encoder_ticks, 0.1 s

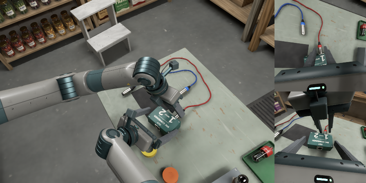R joints 72 5 -100 103 -164 81 92, 651 143 49, 77 22 -60, 28 -96 0, 128. L joints 51 24 -42 92 -133 94 61, 726 145 51, 32 -19 -93, 26 -92 27, 35. Torso joints 703. Camera 474 -191 770, 19 56 -81, 88 -46 -12
2863,2110,913,3216,178,2970,3095,128,2634,2319,1566,3099,533,3122,2742,35,703

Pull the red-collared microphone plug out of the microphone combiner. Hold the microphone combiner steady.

2869,2099,879,3164,175,2919,3117,128,2622,2312,1559,3078,519,3094,2732,35,703
